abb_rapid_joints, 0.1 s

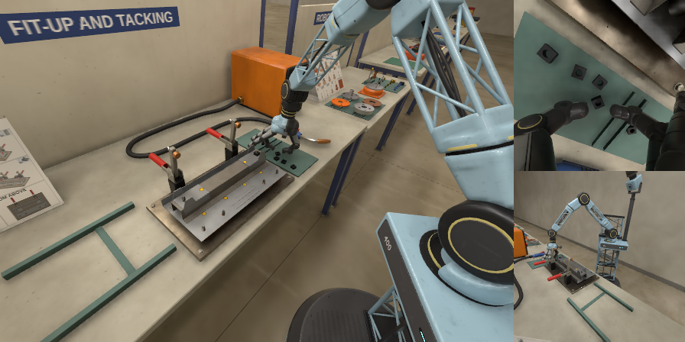R joints 60 43 -1 100 11 34 -64, 432 -595 830, 11 0 -99, 99 -8 11, 33, tips 0 -29 158, 30 125 157, 0 27 160, -30 122 159. Torso joints 477. Base. Camera 472 284 1433, 4 -77 -64, -99 -10 5
MoveAbsJ [59.8,43.5,-0.5,99.9,10.6,33.6,-64.4], vmax, fine, tool0;
g_MoveTo 32.6;
Set_thumb [0.0,-29.2,158.0];
Set_index [30.3,124.5,157.1];
Set_middle [0.0,26.7,159.9];
Set_ring [-30.3,122.4,159.1];
Set_torso [476.7];
Set_base [0.0,0.0,0.0];

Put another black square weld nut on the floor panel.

MoveAbsJ [59.8,43.9,-0.4,99.9,10.7,33.1,-64.4], vmax, fine, tool0;
g_MoveTo 27.7;
Set_thumb [0.0,-25.2,158.0];
Set_index [30.3,124.7,157.3];
Set_middle [0.0,23.7,159.9];
Set_ring [-30.3,125.2,156.4];
